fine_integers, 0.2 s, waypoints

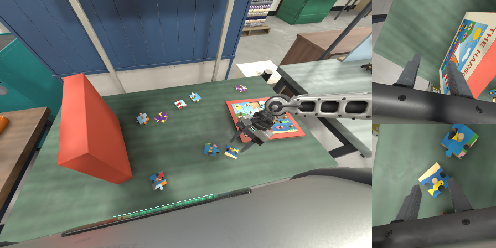R 280 -269 64, -17 37 -91, 91 43 1, 44. L 410 399 347, 0 0 -100, 38 -92 0, 44. Base. Head -11 56. Camera 110 -14 542, 55 -11 -83, -19 -98 0
28012,-26895,6409,-14837,-23391,-3245,4437,41024,39876,34695,-30769,-6114,-36,4417,0,0,0,-1931,9791

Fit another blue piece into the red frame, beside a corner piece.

27990,-26739,5758,-14946,-23332,-3266,3337,41037,39872,34698,-30769,-6112,-37,4417,2,2,0,-1904,9785
